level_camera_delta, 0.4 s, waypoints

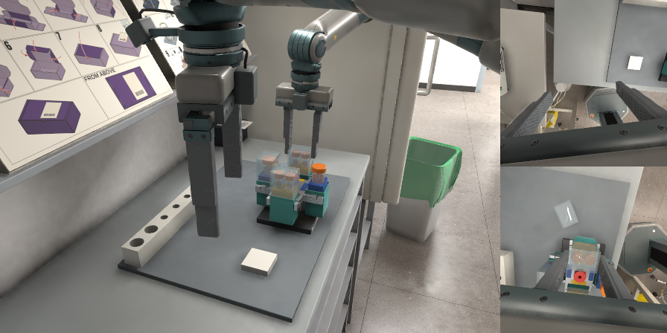R 120 418 914, -2 100 0, 92 2 -39, 57. L -41 253 427, 0 100 0, 16 0 99, 128. Base. Camera 1484, -1 45 89, 100 2 0

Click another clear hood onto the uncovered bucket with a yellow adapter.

R500496502499500499490 L497501502500500500500 B500500500
